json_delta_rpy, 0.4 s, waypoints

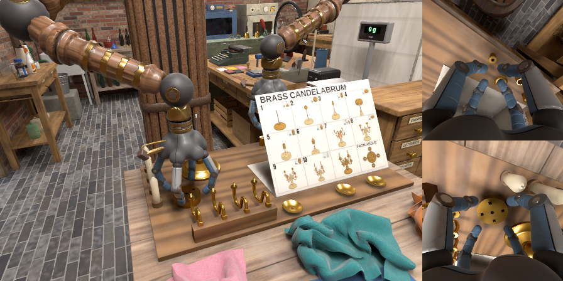R 649 -129 60, -1 0 -100, -88 48 1, 91, tips 0 -56 179, 56 0 179, 0 55 179, -55 0 179. L 445 245 108, 0 0 -100, -98 18 0, 37, tips 0 29 179, 29 0 179, 0 -28 179, -29 0 179. Base. Camera 1278 -249 515, -86 27 -44, 32 95 -4

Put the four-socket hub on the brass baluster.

{"right": {"position": {"x": 1.2, "y": -2.0, "z": -23.7}, "rotation": {"roll": 0.0, "pitch": -0.3, "yaw": -0.1}, "thumb": {"thumb_x": 0.0, "thumb_y": 0.1, "thumb_z": 0.3}, "index": {"index_x": -0.1, "index_y": 0.0, "index_z": 0.1}, "middle": {"middle_x": 0.0, "middle_y": 0.4, "middle_z": 0.1}, "ring": {"ring_x": -0.4, "ring_y": 0.0, "ring_z": 0.1}}, "left": {"position": {"x": 0.0, "y": 0.1, "z": -0.1}, "rotation": {"roll": 0.3, "pitch": 0.1, "yaw": 0.1}, "thumb": {"thumb_x": 0.0, "thumb_y": -0.2, "thumb_z": -0.8}, "index": {"index_x": 0.8, "index_y": -0.4, "index_z": -0.3}, "middle": {"middle_x": 0.0, "middle_y": -0.9, "middle_z": -0.3}, "ring": {"ring_x": 0.0, "ring_y": -0.4, "ring_z": -0.2}}}
